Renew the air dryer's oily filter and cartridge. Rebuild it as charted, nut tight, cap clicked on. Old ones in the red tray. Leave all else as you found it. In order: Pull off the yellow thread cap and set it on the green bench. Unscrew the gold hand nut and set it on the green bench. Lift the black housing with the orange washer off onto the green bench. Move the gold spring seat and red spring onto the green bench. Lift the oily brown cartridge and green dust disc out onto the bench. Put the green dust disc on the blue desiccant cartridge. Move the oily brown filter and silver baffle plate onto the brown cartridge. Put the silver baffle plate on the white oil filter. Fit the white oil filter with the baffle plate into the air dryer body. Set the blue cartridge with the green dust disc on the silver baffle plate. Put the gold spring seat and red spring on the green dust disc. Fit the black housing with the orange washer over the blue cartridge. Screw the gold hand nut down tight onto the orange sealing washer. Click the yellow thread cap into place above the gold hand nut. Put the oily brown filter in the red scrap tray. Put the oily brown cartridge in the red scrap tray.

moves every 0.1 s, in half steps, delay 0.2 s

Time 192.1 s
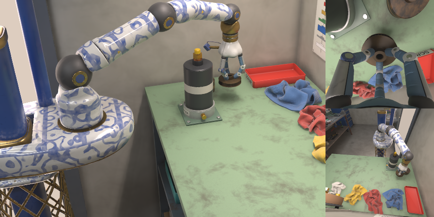C529 R555702670500600500571500570026t500479646i518511646m482510646e493621621

B519540500
B523546500
Ri485491492m517493492 B524548499
B522544499
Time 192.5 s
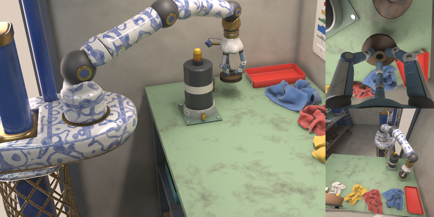C529 R557702678500600500571500570026t500479646i518511646m482510646e496621632

B518536500
B512523500
hold
hold
